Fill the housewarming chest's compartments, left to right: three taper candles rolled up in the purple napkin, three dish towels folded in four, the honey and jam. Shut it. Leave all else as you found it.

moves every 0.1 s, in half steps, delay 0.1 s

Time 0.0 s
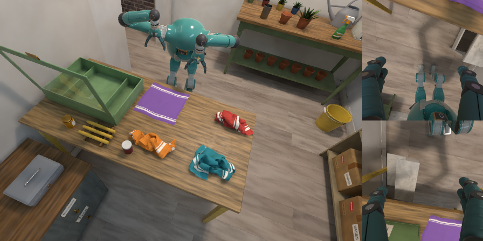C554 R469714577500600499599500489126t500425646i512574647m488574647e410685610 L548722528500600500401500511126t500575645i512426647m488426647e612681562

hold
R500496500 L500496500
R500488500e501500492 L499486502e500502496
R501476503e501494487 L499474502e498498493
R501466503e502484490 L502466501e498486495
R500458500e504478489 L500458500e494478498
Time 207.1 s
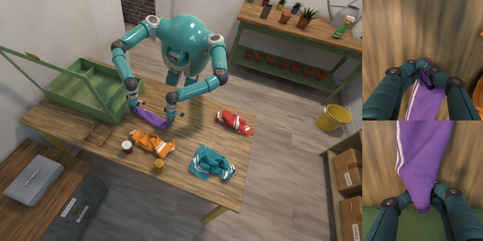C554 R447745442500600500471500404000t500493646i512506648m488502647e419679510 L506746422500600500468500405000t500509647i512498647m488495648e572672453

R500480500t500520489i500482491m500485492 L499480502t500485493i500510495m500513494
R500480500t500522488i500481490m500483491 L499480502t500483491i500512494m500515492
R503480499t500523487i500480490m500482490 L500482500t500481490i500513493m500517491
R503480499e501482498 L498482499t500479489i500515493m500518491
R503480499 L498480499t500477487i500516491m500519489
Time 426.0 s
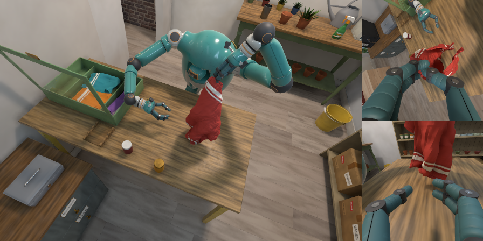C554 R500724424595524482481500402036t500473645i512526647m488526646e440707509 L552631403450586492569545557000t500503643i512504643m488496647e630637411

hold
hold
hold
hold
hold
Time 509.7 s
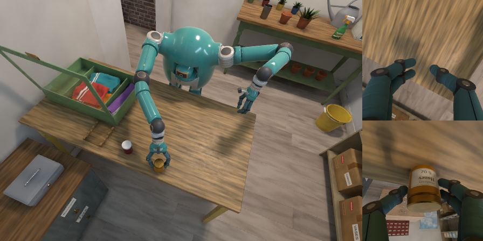C554 R491742348504587450599501510052t500465645i512535647m488535646e463681446 L604698419479596483498517598025t500522646i512480647m488479646e663645488

Rt500502500i500498500m500498500
Rt500508498i500493499m500494499
Rt500514497i500488498m500489498
Rt500516495i500487497m500487497
Rt500517496i500486497m500486497
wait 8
R500490500
R502480501
R500474500
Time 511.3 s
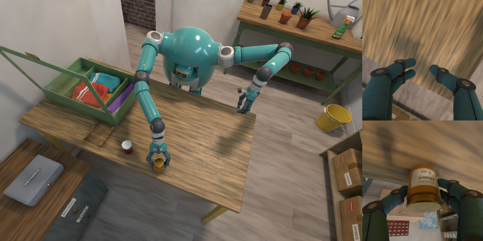C554 R491741348504587451599501510048t500468645i512533646m488533646e463681446 L604698419479596483498517599025t500522646i512480647m488479646e663645488

R499474502
R499474502
R499476502
R502484501
hold
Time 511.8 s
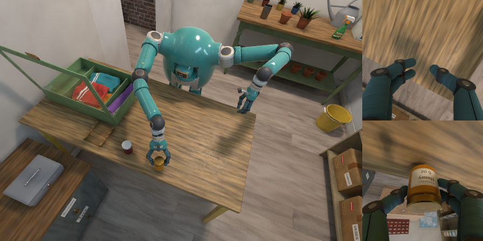C554 R491735348504587450599501510048t500468645i512533646m488533646e461678446 L604698419479596483498517598025t500522646i512480647m488479646e663645488

hold
hold
R498470521e466472506
R495444541e436452512
R490432554
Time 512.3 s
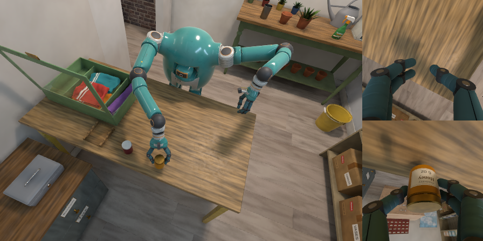C554 R492730351504587450599501510048t500468645i512533646m488533646e459675446 L604698419479596483498517598025t500522646i512480647m488479646e663645488

R487446561
R485452563500506500500
R482464564500510500500
R479472567500512500500
R473476571503512499500
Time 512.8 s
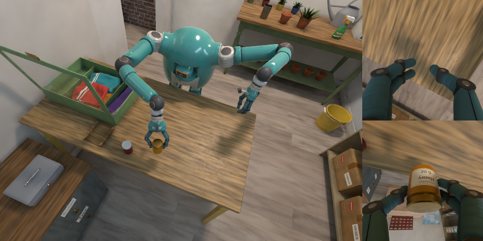C554 R488718367502586449600501505048t500468645i512533646m488533646e440664452 L604698419479596483498517599025t500522646i512480647m488479646e663645488

R472478573503512499500e446470535
R473478575500512500500
R473478575500512500500
R473476575502510501500
R472478573502510501500
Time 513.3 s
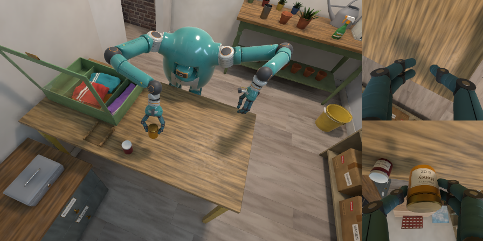C554 R481713387497586449600500494048t500468645i512533646m488533646e426658462 L604698419479596483498517598025t500522646i512480647m488479646e663645488

R472478573502512501500
R472478573500512500500
R471478570500512500500
R464482566502514501500e466480543
R456486560502516501500e470480544
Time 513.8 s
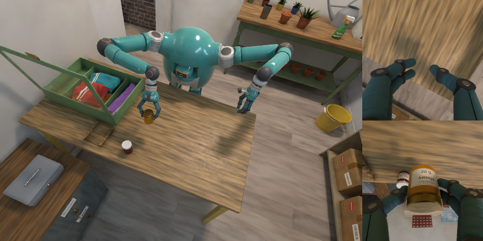C554 R473707407491586450599500483048t500468645i512533646m488533646e415653472 L604698419479596483498517598025t500522646i512480647m488479646e663645488

R447490555502520501500e467484547
R442494551500524500500e468490550
R435496546500526500500
R432494543500526500500
R431494540500526500500
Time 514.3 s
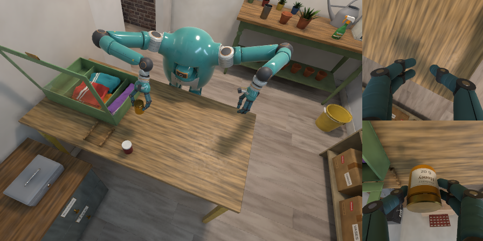C554 R457705421481586453593500463048t500468645i512533646m488533646e406650486 L604698419479596483498517599025t500522646i512480647m488479646e663646488

R431498540502526501500
R430498542502526501500
R431496540500526500500
R431496540500526500500
R436496538500524500500
